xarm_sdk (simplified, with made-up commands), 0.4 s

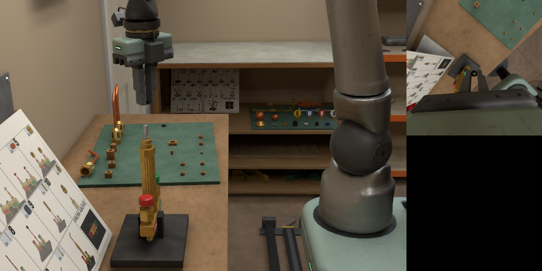R 461 -18 259, 0 -1 -100, -69 -72 0, 14. Base. Camera 291 985 549, 5 -94 -35, -100 -5 -2
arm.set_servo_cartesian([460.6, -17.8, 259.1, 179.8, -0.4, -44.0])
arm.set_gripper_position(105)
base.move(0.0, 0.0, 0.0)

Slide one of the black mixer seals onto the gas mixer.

arm.set_servo_cartesian([447.6, 85.0, 289.9, 180.1, -0.1, -44.0])
arm.set_gripper_position(0)
base.move(-0.1, 0.0, 0.0)
